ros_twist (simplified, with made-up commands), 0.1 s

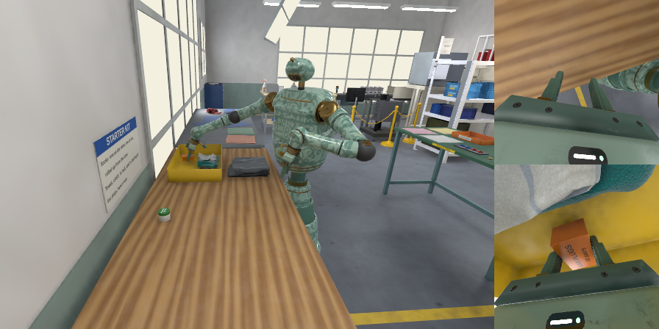R 511 -621 847, 31 -16 -94, 49 87 1, 50. L 337 231 999, 13 -24 -96, -87 -49 1, 50. Base. Camera 1182 1148 1518, -52 -77 -36, -83 55 2

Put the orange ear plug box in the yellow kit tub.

right_twist: {linear: {x: 0.001, y: 0.003, z: -0.008}, angular: {x: 0.00, y: 0.00, z: 0.00}}
right_gripper: {position: 0.042}
left_twist: {linear: {x: 0.000, y: 0.000, z: 0.000}, angular: {x: 0.00, y: 0.00, z: 0.00}}
left_gripper: {position: 0.050}
cmd_vel: {linear: {x: 0.000, y: 0.000}, angular: {z: 0.00}}
